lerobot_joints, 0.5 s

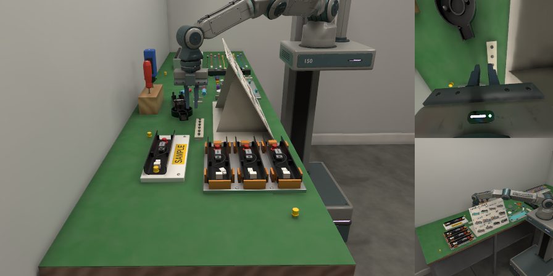R joints 42 79 -29 36 31 69 121, 515 -554 82, 0 0 -100, 2 100 0, 17. Torso joints 612. Base. Camera 1627 -504 446, -91 0 -40, 1 100 -1
{"j1.pos": 42.3, "j2.pos": 79.3, "j3.pos": -29.2, "j4.pos": 36.2, "j5.pos": 31.1, "j6.pos": 68.8, "j7.pos": 121.0, "grip.pos": 16, "t1.pos": 611.6, "forward.pos": 0.0, "left.pos": 0.0, "turn_left.pos": 0.0}

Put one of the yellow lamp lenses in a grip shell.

{"j1.pos": 42.3, "j2.pos": 79.4, "j3.pos": -29.3, "j4.pos": 35.9, "j5.pos": 31.1, "j6.pos": 68.9, "j7.pos": 121.1, "grip.pos": 16, "t1.pos": 611.6, "forward.pos": -136.4, "left.pos": 0.4, "turn_left.pos": -0.4}
